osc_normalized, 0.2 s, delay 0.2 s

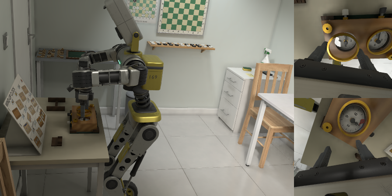R 305 -124 101, 0 0 -100, 70 71 0, 70. L 296 60 102, 0 1 -100, -26 -97 -1, 82. Base. Camera 379 1680 854, -24 -90 -37, -97 21 11

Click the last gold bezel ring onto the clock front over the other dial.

[0.000, 0.000, 0.000, 0.000, 0.000, 0.000, -0.27, -0.003, -0.001, -0.016, 0.000, 0.000, 0.000, -0.31, 0.000, 0.000, 0.000]
